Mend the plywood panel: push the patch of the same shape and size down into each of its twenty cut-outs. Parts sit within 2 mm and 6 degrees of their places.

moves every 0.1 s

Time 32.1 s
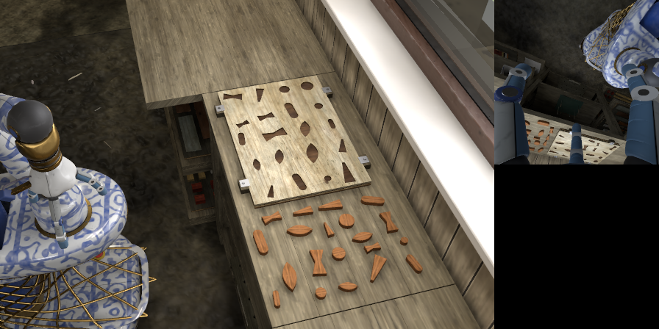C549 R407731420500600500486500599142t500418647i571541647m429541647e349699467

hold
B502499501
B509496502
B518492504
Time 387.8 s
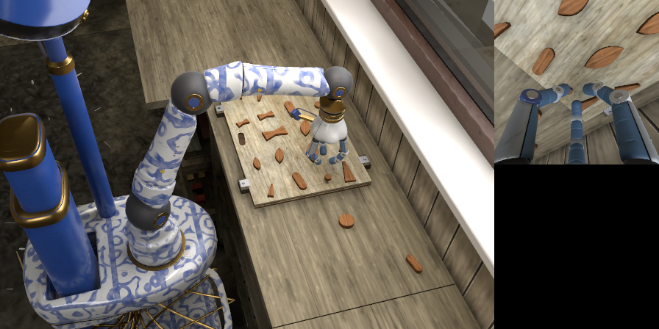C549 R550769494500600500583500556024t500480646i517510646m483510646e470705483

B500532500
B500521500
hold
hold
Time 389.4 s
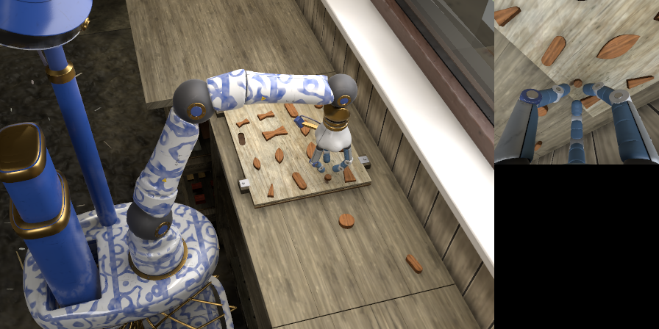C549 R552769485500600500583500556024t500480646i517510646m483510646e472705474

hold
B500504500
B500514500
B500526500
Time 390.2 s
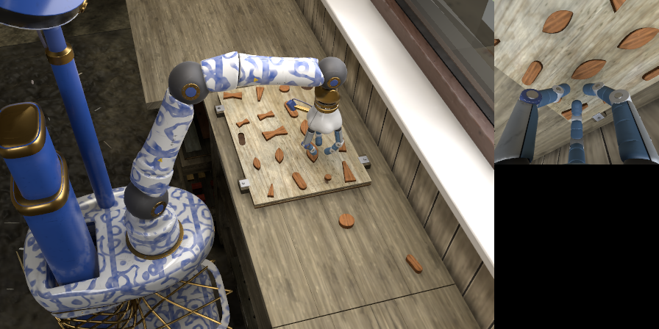C549 R548769502500600500583500556024t500480646i517510646m483510646e468705491

hold
hold
hold
hold
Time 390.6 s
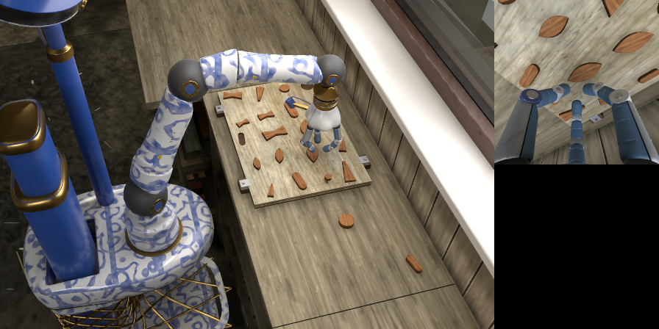C549 R548769503500600500583500556024t500480646i517510646m483510646e467705492

B500499500
B500492500
B500479500
B500466500
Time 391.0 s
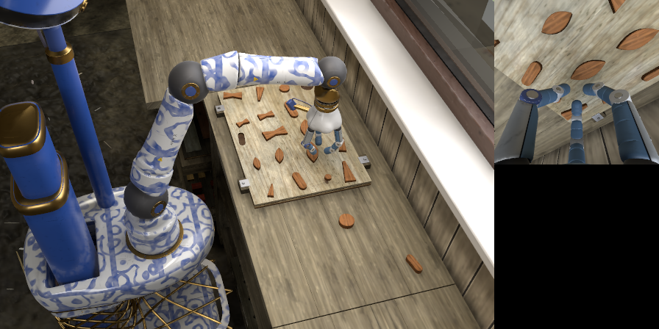C549 R548769500500600500583500556024t500480646i517510646m483510646e468705488

B500460500
B500465500
B500478501
hold
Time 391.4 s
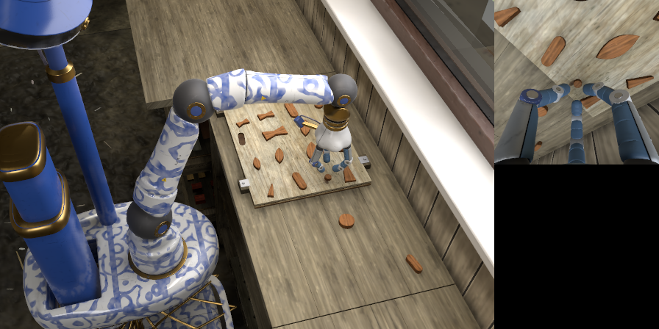C549 R552769486500600500583500556024t500480646i517510646m483510646e472705474

hold
hold
hold
hold
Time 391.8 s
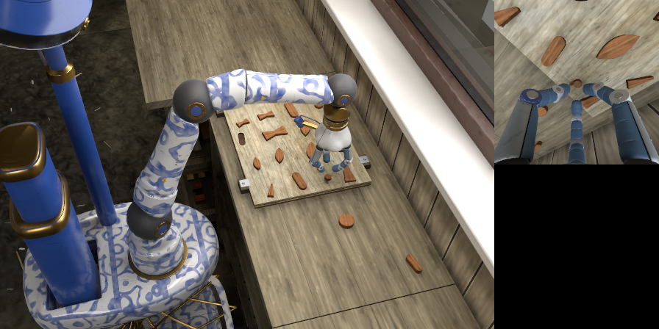C549 R552769486500600500583500556024t500480646i517510646m483510646e472705475

hold
B500503500
B500512500
B500525500
B500535500
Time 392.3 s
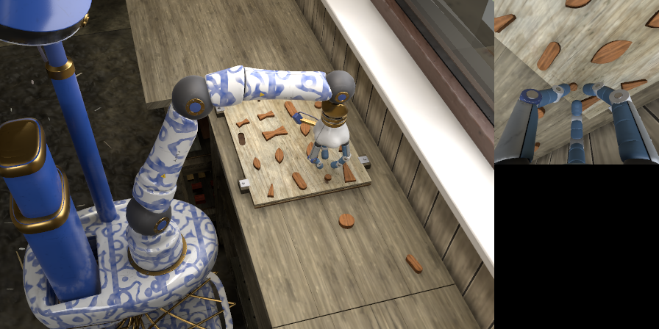C549 R551769490500600500583500556024t500480646i517510646m483510646e471705480

B500537500
B500531500
B500520500
hold
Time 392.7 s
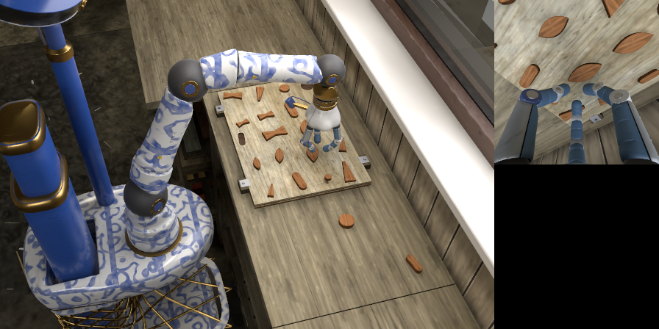C549 R547769504500600500583500556024t500480646i517510646m483510646e467705493

hold
hold
hold
hold
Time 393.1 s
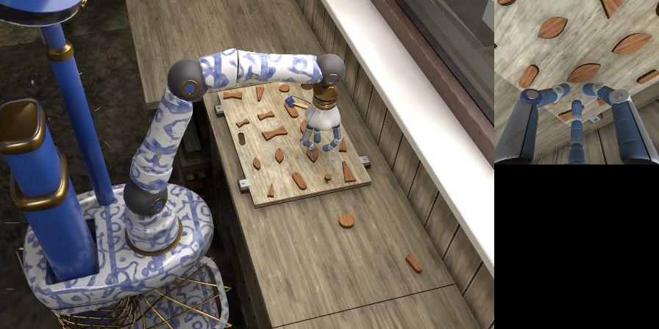C549 R547769504500600500583500556024t500480646i517510646m483510646e467705493

hold
B500497500
B500487500
B500473500
B500463500
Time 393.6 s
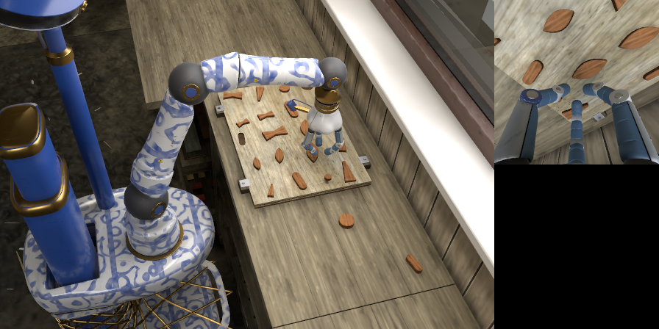C549 R549769498500600500583500556024t500480646i517510646m483510646e469705487

B500461500
B500469500
B500485500
hold
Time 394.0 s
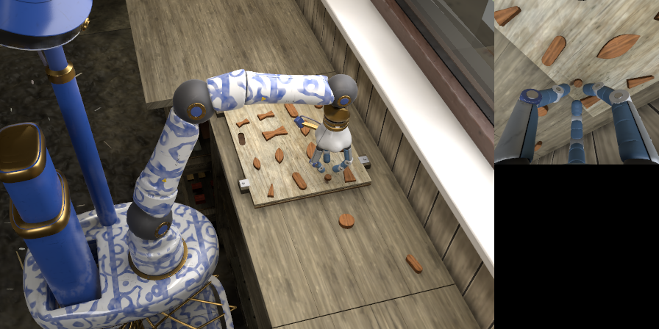C549 R552769485500600501583500556024t500480646i517510646m483510646e472705475

hold
hold
hold
hold
B500502500
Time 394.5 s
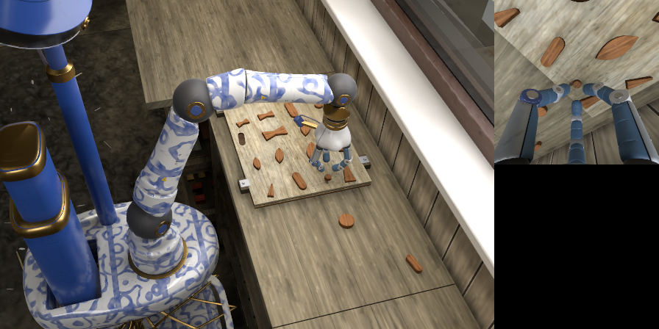C549 R552769486500600500583500556024t500480646i517510646m483510646e472705475

B500511500
B500524500
B500534500
B500537500
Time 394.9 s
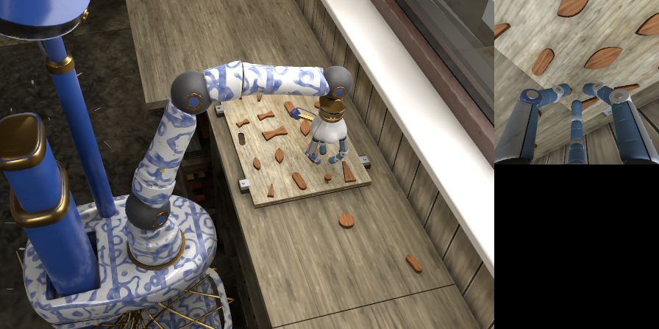C549 R550769495500600500583500556024t500480646i517510646m483510646e470705484

B500531500
B500520500
hold
hold
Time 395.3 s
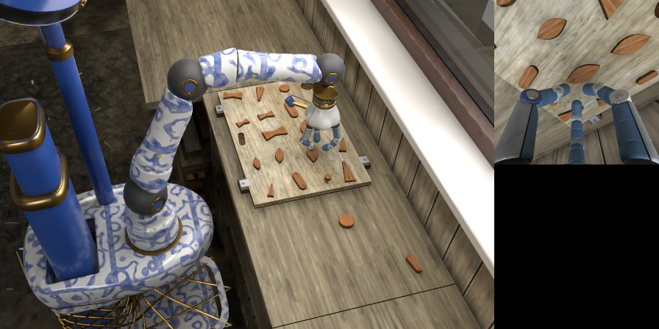C549 R547769504500600500583500556024t500480646i517510646m483510646e467705493

hold
hold
hold
hold
B500497500
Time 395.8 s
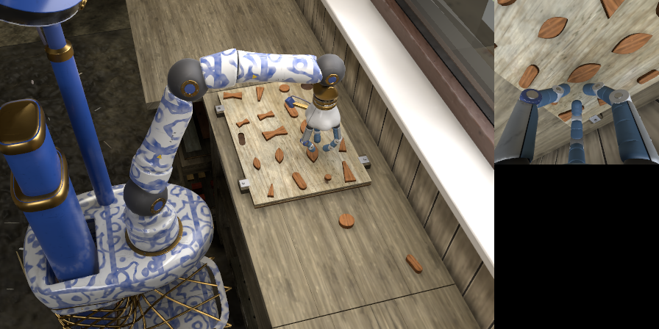C549 R547769504500600500583500556024t500480646i517510646m483510646e467705493

B500487500
B500473500
B500462500
B500460500
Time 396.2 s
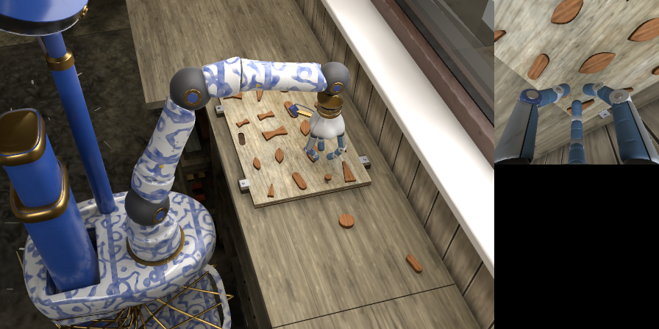C549 R550769494500600500583500556024t500480646i517510646m483510646e470705483

B500468500
B500483500
hold
hold
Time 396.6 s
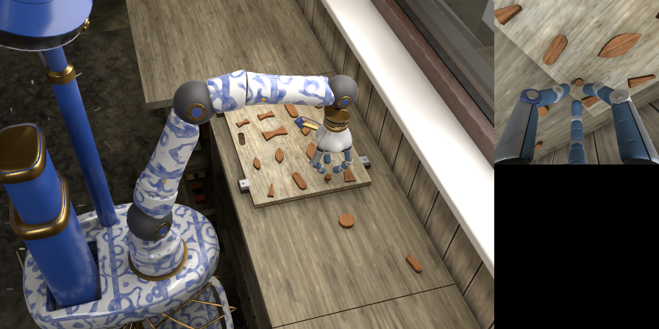C549 R552769485500600500583500556024t500480646i517510646m483510646e472705474

hold
hold
hold
B500502500
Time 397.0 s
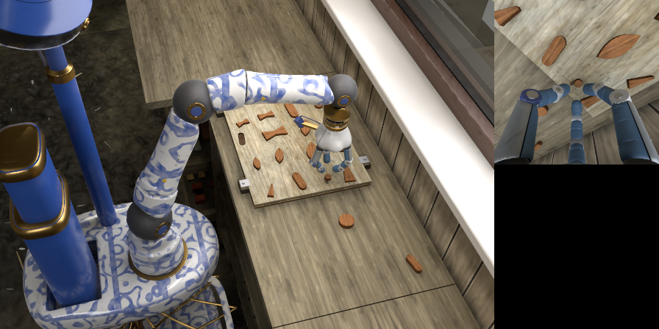C549 R552769485500600500583500556024t500480646i517510646m483510646e472705474

B500510500
B500522500
B500533500
B500537500
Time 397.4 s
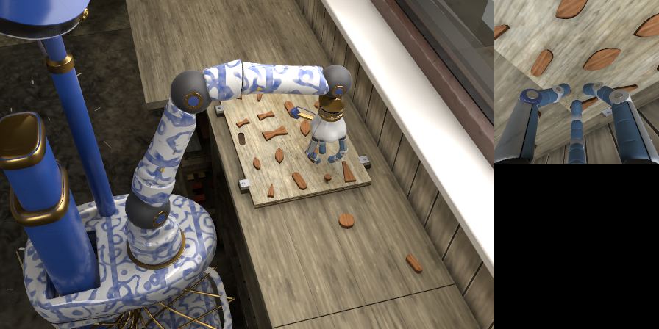C549 R549769496500600500583500556024t500480646i517510646m483510646e470705482

B500534500
B500524500
hold
hold
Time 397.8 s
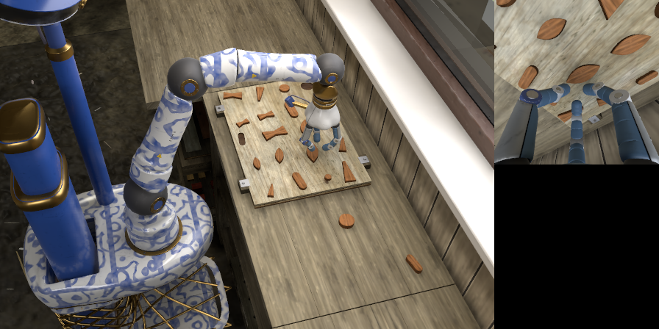C549 R547769504500600500583500556024t500480646i517510646m483510646e467705493

hold
hold
hold
hold
B500496500
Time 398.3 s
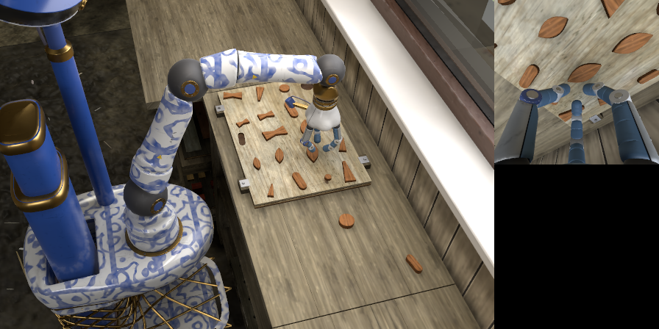C549 R547769503500600500583500556024t500480646i517510646m483510646e467705492

B500484500
B500470501
B500462501
B500463501
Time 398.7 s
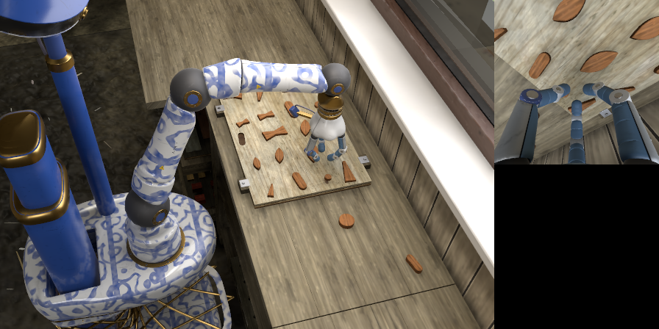C549 R550769495500600500583500556024t500480646i517510646m483510646e470705482

B500471500
B500486500
hold
hold
